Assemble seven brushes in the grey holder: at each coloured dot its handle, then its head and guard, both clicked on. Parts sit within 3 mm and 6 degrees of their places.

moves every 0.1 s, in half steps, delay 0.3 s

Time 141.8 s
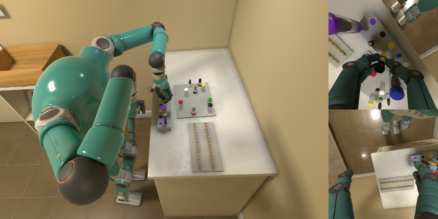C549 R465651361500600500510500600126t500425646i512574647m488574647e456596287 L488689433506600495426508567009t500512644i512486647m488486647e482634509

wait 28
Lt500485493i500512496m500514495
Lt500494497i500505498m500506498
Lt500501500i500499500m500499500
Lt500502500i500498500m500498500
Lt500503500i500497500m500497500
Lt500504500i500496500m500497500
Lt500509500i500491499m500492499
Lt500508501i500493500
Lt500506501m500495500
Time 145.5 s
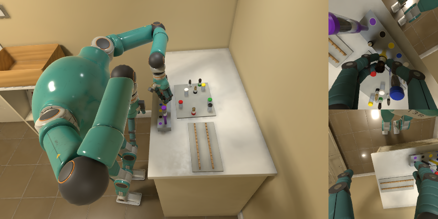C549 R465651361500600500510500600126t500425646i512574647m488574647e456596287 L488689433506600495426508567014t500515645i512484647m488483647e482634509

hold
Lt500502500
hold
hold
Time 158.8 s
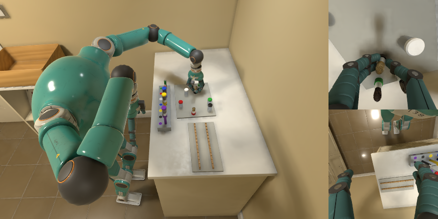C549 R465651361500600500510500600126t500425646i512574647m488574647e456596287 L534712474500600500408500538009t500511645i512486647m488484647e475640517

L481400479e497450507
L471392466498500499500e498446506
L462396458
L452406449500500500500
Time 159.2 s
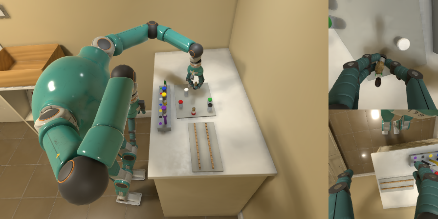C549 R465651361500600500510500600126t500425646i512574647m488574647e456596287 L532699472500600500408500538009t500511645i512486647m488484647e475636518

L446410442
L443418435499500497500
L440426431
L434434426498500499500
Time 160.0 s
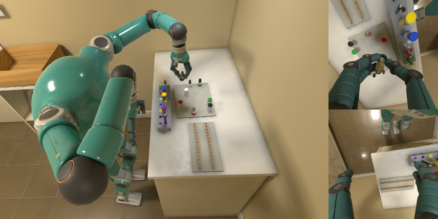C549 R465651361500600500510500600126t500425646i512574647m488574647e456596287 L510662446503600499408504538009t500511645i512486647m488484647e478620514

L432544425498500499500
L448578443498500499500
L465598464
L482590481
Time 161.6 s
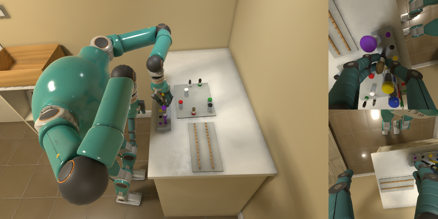C549 R465651361500600500510500600126t500425646i512574647m488574647e456596287 L488686422508600496408509538009t500512645i512486647m488484647e490631497

L500508500
hold
hold
L500514500t500475486i500523489m500523489
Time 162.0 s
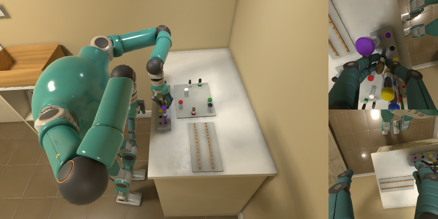C549 R465651361500600500510500600126t500425646i512574647m488574647e456596287 L488688421508600495408509538009t500512645i512487647m488485647e490633497

L500524500t500470481i500527486m500527486
L499528502t500470481i500527485m500528485
L499530502t500466477i500529484m500530485
L501528503t500466476i500531483m500531484
L499520502m500532484
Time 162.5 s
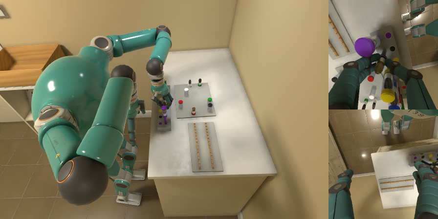C549 R465651361500600500510500600126t500425646i512574647m488574647e456596287 L488689421509600495408510538008t500510644i512486647m488484646e490634497

L498508504
L498494504
L499492502
Lt500468478i500530484m500531484
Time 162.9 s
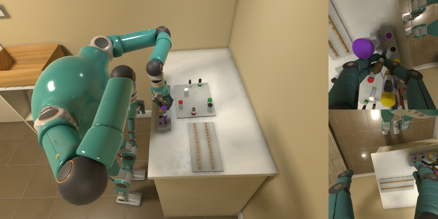C549 R465651361500600500510500600126t500425646i512574647m488574647e456596287 L488690421509599495408511538007t500509643i512486647m488483646e490635497

Lt500473483i500526487m500526488
Lt500476486i500523489m500524489
hold
hold
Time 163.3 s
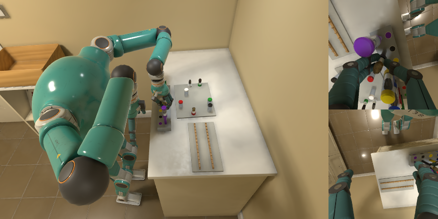C549 R466651361500600500510500600126t500425646i512574647m488574647e456596287 L488689421508600495408509538007t500509643i512486647m488483647e490634497

hold
L502504501t500480490i500518493m500518493
L502508501t500493497i500506498m500506498
Lt500501500i500499500m500499500
Lt500502500i500498500m500498500
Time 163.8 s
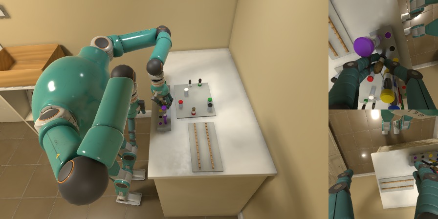C549 R465650361500600500510500600126t500425646i512574647m488574647e456596287 L488689421508600496408509538008t500509644i512486647m488483647e490634497

L500502500t500503500i500497500m500497500
L500498500t500504500i500496500m500496500
L500474500t500512500i500492499m500491499
L500446500t500513501m500493500
L502416501t500509501i500496500m500498500
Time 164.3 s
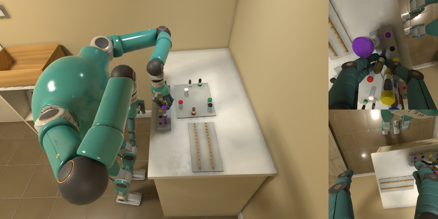C549 R465651361500600500510500600126t500425646i512574647m488574647e456596287 L488690422508600496408509538013t500512644i512483647m488481647e490634497

L512406503e498436499
L551444509501500503500m500502500
L591496517502500505500
L610532523504500506500
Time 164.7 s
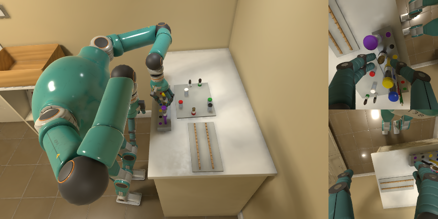C549 R465651361500600500510500600126t500425646i512574647m488574647e456596287 L488682422508600496408509538031t500523645i512476646m488474647e490628497

L612540524503500503500
L609544520504500502500
L607546519504500502500
L607548519
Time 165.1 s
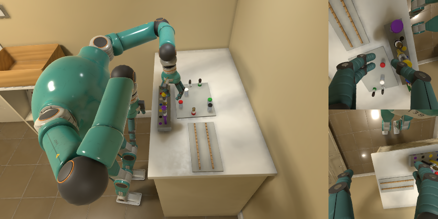C549 R465651361500600500510500600126t500425646i512574647m488574647e456596287 L504674425505600497408506538032t500525645i512476647m488476647e489625499

L607552519501500503500
L604554520503500503500
L599554518504500502500
L577546513
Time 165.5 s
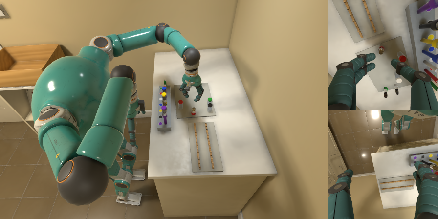C549 R465651361500600500510500600126t500425646i512574647m488574647e456596287 L527684430502600498408503538032t500525645i512476647m488476647e491631495

L551536509
L524520504501502498500
hold
hold
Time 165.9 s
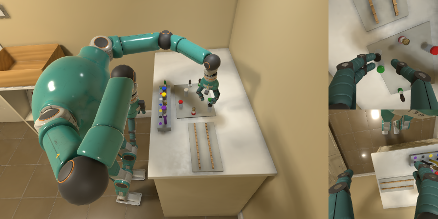C549 R466651361500600500510500600126t500425646i512574647m488574647e456596287 L547695434499600500407499538032t500525645i512476647m488476647e494636485

hold
L500514500500498500500
L501528498e501506498
L501534498
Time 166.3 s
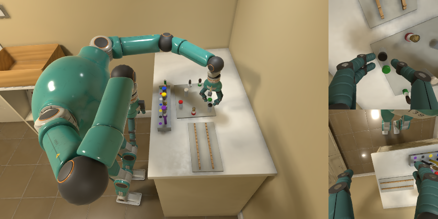C549 R465651361500600500510500600126t500425646i512574647m488574647e456596287 L550697435500600500408500539032t500525645i512476647m488476647e495637483

L500530500
L500522500
L498514499t500496500i500505500m500505500
Lt500488500i500512500m500512500
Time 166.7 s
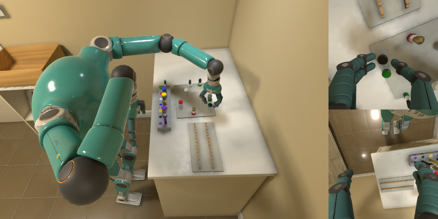C549 R466651361500600500510500600126t500425646i512574647m488574647e456596287 L550702434500600500407500538032t500525645i512476647m488476647e495638483

Lt500491500i500508500m500509500
Lt500493498i500506498m500506498
Lt500486493i500512495m500512495
Lt500477488i500519492m500519492
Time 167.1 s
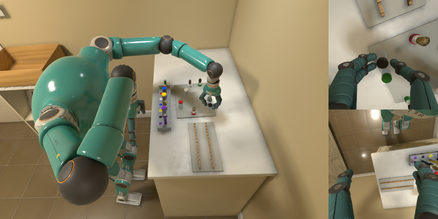C549 R465651361500600500510500600126t500425646i512574647m488574647e456596287 L550705434500600500407500538028t500523645i512478647m488478647e495640482

L498496499t500476488i500519492m500520492
L484474497i500519492
L466450494
L442426488499500497500
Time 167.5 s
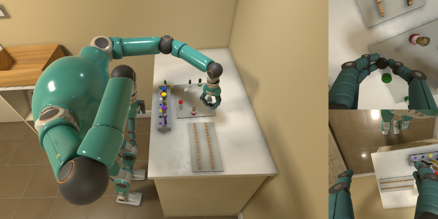C549 R465651361500600500510500600126t500425646i512574647m488574647e456596287 L550705434500600500407500538015t500516644i512485646m488484646e495640482

L420412483
L408408482499500497500
L403410483e486452533
L401414482e490452524
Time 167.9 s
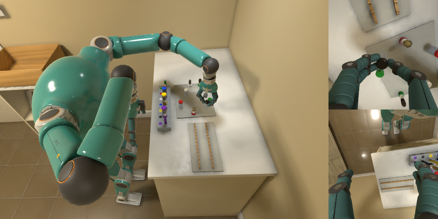C549 R466651361500600500510500600126t500425646i512574647m488574647e456596287 L545698433500600500407500538014t500516644i512486646m488484646e494636488

L400416479498498499500e491454516
L394426479
L389428479498500499500
L384452477
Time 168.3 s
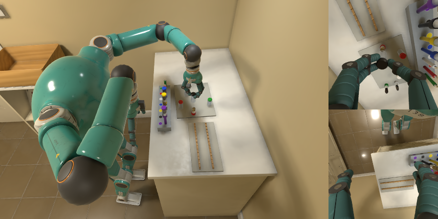C549 R465650361500600500510500600126t500425646i512574647m488574647e456596287 L523676429503600499408503538014t500516644i512486646m488484646e491626495

L388478476498500499500
L420512483
L461536490
L486532496
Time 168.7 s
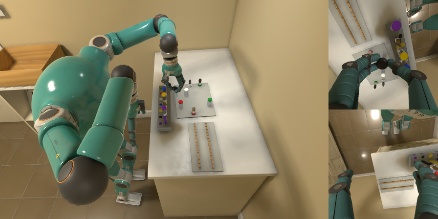C549 R465651361500600500510500600126t500425646i512574647m488574647e456596287 L502663425505600498408505538014t500516644i512486646m488484646e490618497

hold
hold
hold
L502506496505500504500
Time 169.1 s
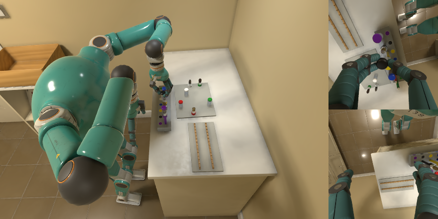C549 R466651361500600500510500600126t500425646i512574647m488574647e456596287 L488666422505600498408505538014t500516644i512486646m488484646e491620495

L502514494510500507500
L502528496
L501542498
L500548500
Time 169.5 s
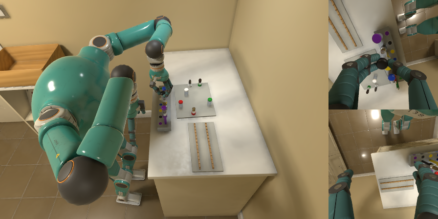C549 R465651361500600500510500600126t500425646i512574647m488574647e456596287 L488667421504600499407504538014t500516644i512486646m488484646e491620494

L500544500m500520491
L500540500
L500532500
L500524500
